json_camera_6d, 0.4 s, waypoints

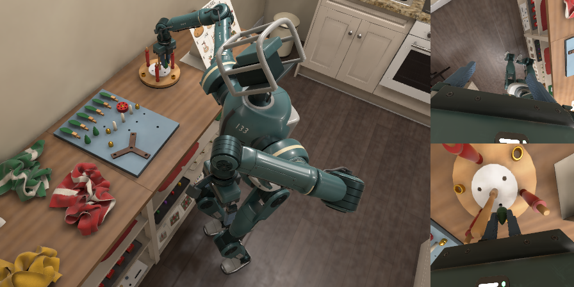R -256 -417 1753, -7 62 78, 70 -52 48, 20. L 6 150 886, -8 62 78, -43 -73 54, 110. Base. Camera 1232, 8 -62 -78
{"right": {"position": [-0.256, -0.417, 1.753], "rotation": [-0.707, -0.584, 0.400, 0.704, -0.520, 0.484], "gripper": 0.020}, "left": {"position": [0.006, 0.150, 0.886], "rotation": [-0.901, 0.290, -0.323, -0.427, -0.728, 0.537], "gripper": 0.110}, "base": [0.000, 0.000, 0.000]}

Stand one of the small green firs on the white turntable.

{"right": {"position": [-0.256, -0.407, 1.764], "rotation": [-0.707, -0.585, 0.399, 0.704, -0.520, 0.484], "gripper": 0.000}, "left": {"position": [0.006, 0.150, 0.886], "rotation": [-0.901, 0.290, -0.322, -0.427, -0.727, 0.538], "gripper": 0.110}, "base": [0.000, 0.000, 0.000]}
